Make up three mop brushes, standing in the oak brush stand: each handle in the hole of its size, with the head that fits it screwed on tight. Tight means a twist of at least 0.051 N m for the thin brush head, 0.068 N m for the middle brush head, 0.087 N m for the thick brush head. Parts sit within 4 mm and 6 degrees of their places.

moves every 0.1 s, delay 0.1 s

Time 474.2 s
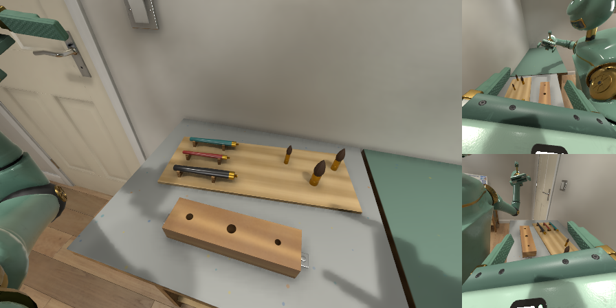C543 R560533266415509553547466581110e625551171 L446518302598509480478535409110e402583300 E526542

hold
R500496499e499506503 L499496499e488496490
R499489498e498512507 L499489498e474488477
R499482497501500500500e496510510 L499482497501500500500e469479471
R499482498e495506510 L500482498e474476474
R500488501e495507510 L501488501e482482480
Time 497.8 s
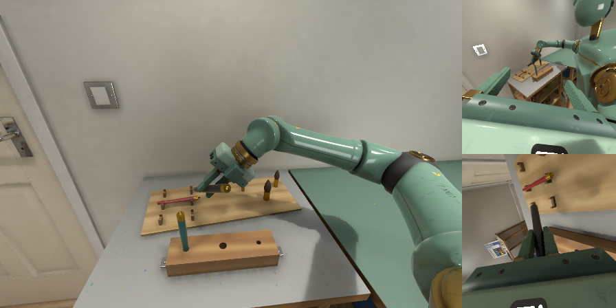C527 R483580345430571490571570501018e588553327 L407524213561509578572535440110e394586154 E462527

R515496483470530496500
R511499477470530496500
R508501473470530496500
R507501471470530496500
R507502472470531497500
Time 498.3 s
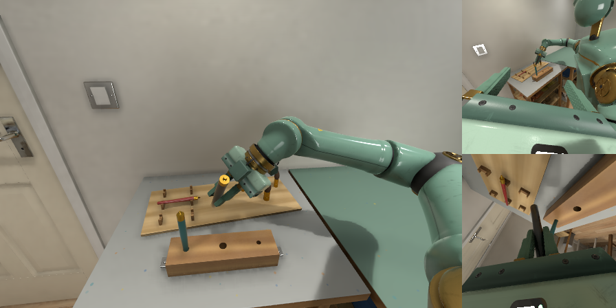C527 R490578334430571491554544428018e597550322 L407524213561509578572535440110e394586154 E462527

R507503473472529497500
R506504475474526497500
R505506482481520498500
R503509489488512499500
R501509494494505499500
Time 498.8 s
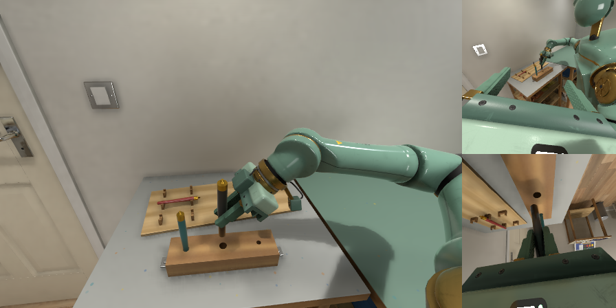C527 R493581322431572493513504401018e602549317 L407524213561509578572535440110e394586154 E462527

R500505498
R501502500
hold
hold
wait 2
R500503499
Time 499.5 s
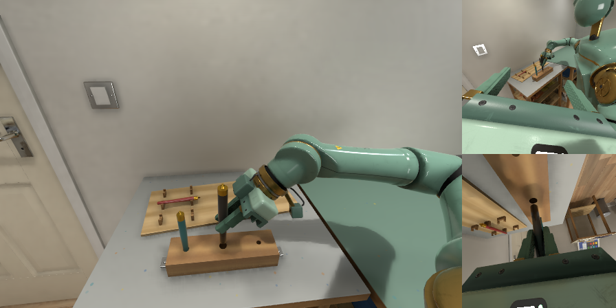C527 R493583321431572493511500401018e603549317 L407524213561509578572535440110e394586154 E462527

R499506499
R499508500
R500508500
R501507499
R501505499
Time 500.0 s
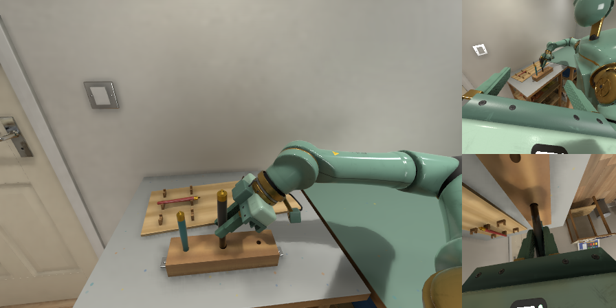C527 R493587321431572492511500401018e603550317 L407524213561509578572535440110e394586154 E462527

R500502500
hold
hold
R500503500
R500508500
R500513500
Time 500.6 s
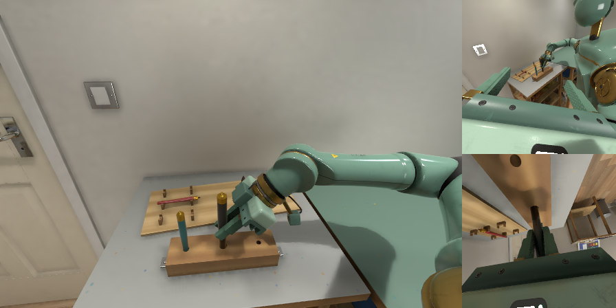C527 R493589321431572493511500401018e603550317 L407524213561509578572535440110e394586154 E462527

R501515500
R501512500
R500507500500501500500
R500503500
hold
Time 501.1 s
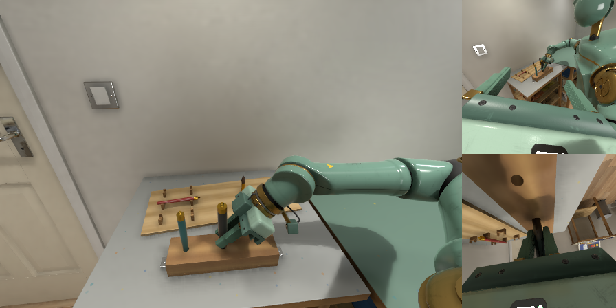C527 R493595321431572493510500401018e603551317 L407524213561509578572535440110e394586154 E462527

hold
R501500500500500500518
hold
hold
R500500499
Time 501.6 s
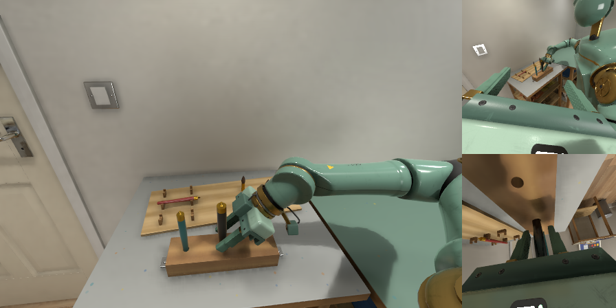C527 R493595321431572493510500401036e603551317 L407524213561509578572535440110e394586154 E462527

R501498499
R505495500
R509490503502497500500
R513484506506493501500
R512484513513487502497
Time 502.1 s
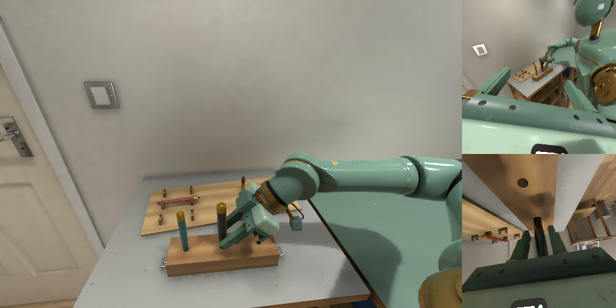C527 R495592322431572492514502401036e605550315 L407524213561509578572535440110e394586154 E462527

R508488521520479502500
R503492526526473503500
R500494529529470504500
R498495528530469504500
R494495526531469504500
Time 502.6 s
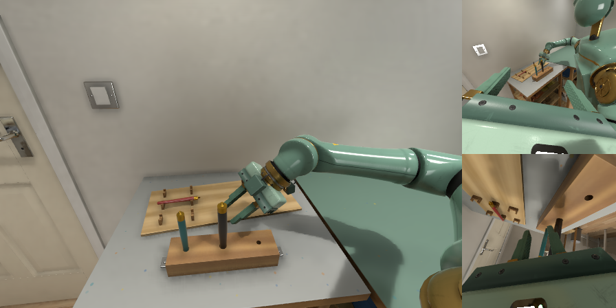C527 R498587335430571491553543427033e605548314 L407524213561509578572535440110e394586154 E462527

R489497523531469505500e485505513
R483499520531469505500e480505516
R479500517531470505500
R476501516531470505500
R476501516531470505500
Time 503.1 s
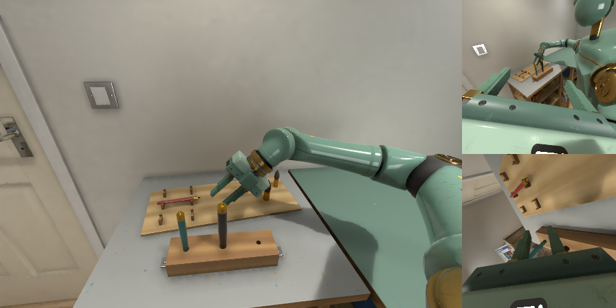C527 R490587346429569489570572500033e596552322 L407525213561509578572535440110e394586154 E462527

R476501515530470505500
R476500515530470505500
R475500515531470506500
R476501515531471507500
R476501515531471507500
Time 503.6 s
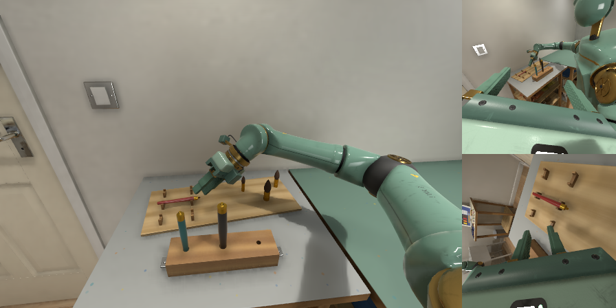C527 R476587355429569486540557572033e581556330 L407525213561509578572535440110e394586154 E462527

R476501515531471506500
R476501515531471506500
R477504514528474506500
R480509511522479505500
R485514506515486504500
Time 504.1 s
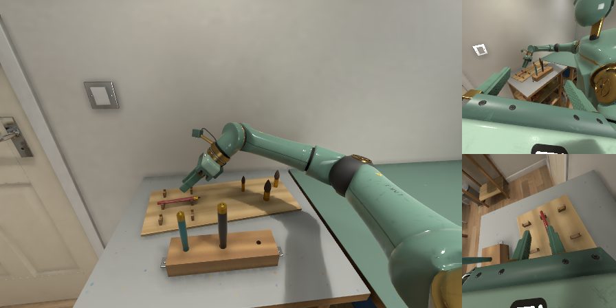C527 R463589363428568484488510599033e566559335 L407525213561509578572535440110e394586154 E462527

R490520502508493502500
R494520500
R496513499
R498506500
R500502500
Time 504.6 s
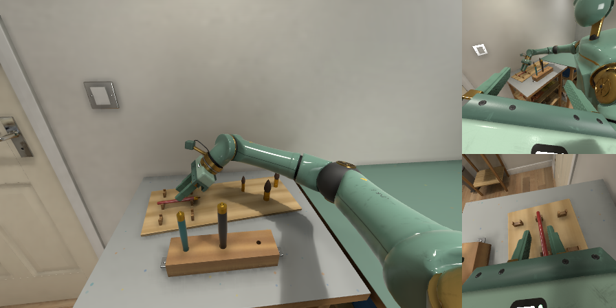C527 R458598363428567484478500598033e560563335 L407525213561509578572535440110e394586154 E462527

hold
hold
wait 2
R500501500
R499504500500500500495
R497510500
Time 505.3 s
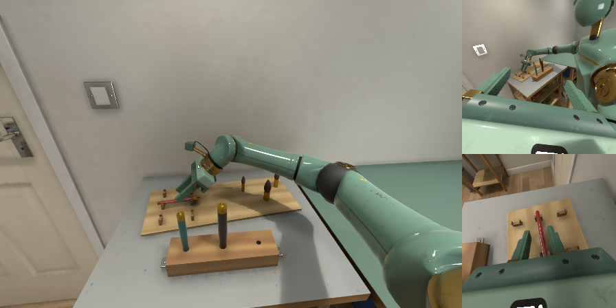C527 R458599364428567484479500598033e560563335 L407525213561509578572535440110e394586154 E462527

R496514500500500500494
R496514500
R497511500
R498507499
R499504499
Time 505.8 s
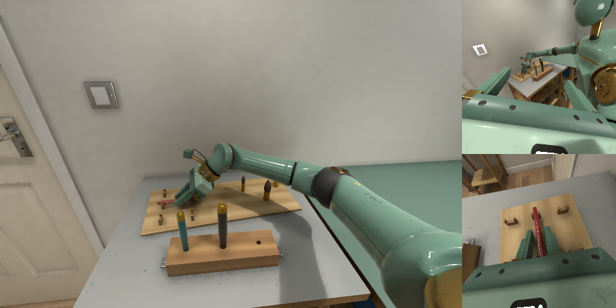C527 R456605364428567484478500598023e558566334 L407525213561509578572535440110e394586154 E462527

hold
hold
R500499500500500500477
hold
hold
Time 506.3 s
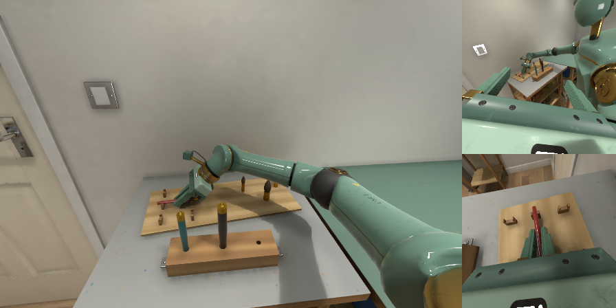C527 R456606364428567484478500598011e557567334 L407525213561509578572535440110e394586154 E462527

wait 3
R500497499
R501494499
R501488499
R502483498498502499500
R507481495492508498500
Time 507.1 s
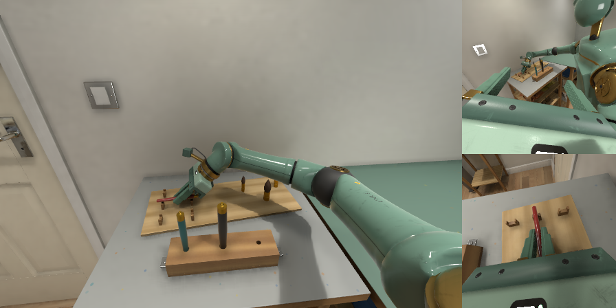C527 R456603363428567484479500598011e558566334 L407525213561509578572535440110e394586154 E462527

R514481491485515497500
R521478486477522495500
R525476483471527494500
R529478484469530494500
R533482486469530493500
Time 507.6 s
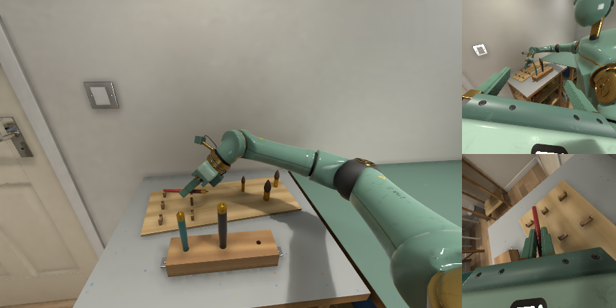C527 R466591357428568486518537591011e568561334 L407525213561509578572535440110e394586154 E462527

R536485489469530493500
R537487491469530494500e533486488
R538489492469530494500
R539489492470530494500
R539489492470531494500
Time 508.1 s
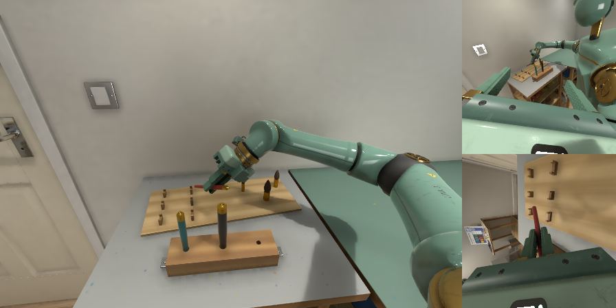C527 R485584352430570489564569533011e587554328 L407525213561509578572535440110e394586154 E462527

R538488492470531495500
R537489492470531495500
R535491489470531495500
R529494481470531495500
R522497474470531495500
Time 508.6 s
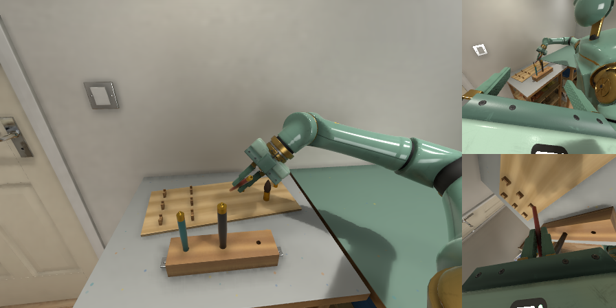C527 R505578347431572491567559454011e603548316 L407525213561509578572535440110e394586154 E462527

R515500468470531496500
R511502464471531496500
R510503463473529496500
R509504466475527497500
R507508475481520498500e510497484
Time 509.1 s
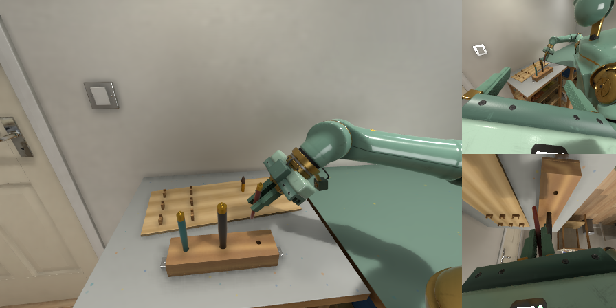C527 R512579329433574493527516405011e614542304 L407525213561509578572535440110e394586155 E462527

R504510485488513499500
R502508493494506499500
R501506497
hold
hold
